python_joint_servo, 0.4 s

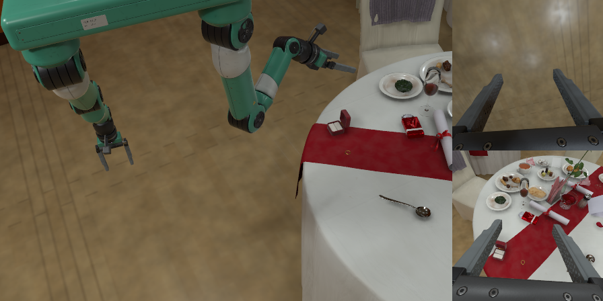R joints 49 -1 121 155 70 26, 205 -583 1172, 18 -80 -57, -98 -21 0, 80. L joints 2 32 15 0 -46 -2, 336 211 858, 0 0 -100, 0 100 0, 80. Torso joints 531. Base. Camera -1073 -26 2195, 71 -8 -70, -23 -97 -12
right.servo_j([0.858, -0.019, 2.107, 2.710, 1.218, 0.456])
right.gripper.move(0.080)
left.servo_j([0.033, 0.552, 0.261, 0.000, -0.808, -0.033])
left.gripper.move(0.080)
torso.move(0.531)
base.move(0.000, 0.000, 0.000)

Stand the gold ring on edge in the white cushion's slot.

right.servo_j([0.858, -0.021, 2.103, 2.709, 1.212, 0.460])
left.servo_j([0.032, 0.555, 0.253, 0.000, -0.801, -0.031])
torso.move(0.483)
